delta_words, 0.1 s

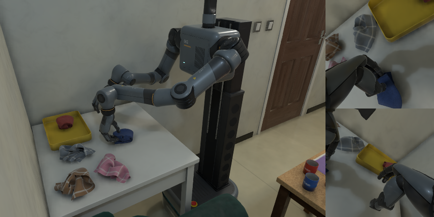R -320 602 1170, 0 100 -1, -93 0 -37, 62, tips 17 7 124, 27 86 125, 6 86 124, -16 87 121. L -234 650 991, 46 81 37, 57 -59 57, 20, tips 17 -29 123, 25 -65 125, 6 -65 124, -14 -65 121. Base. Camera 1477, 0 46 89, 100 0 0

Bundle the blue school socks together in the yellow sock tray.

R open 1t500499500i500500500m500500500r500499500 L left 2 up 3 near 1 close 1t500500500i500500500m500500500r500500500 B500500500
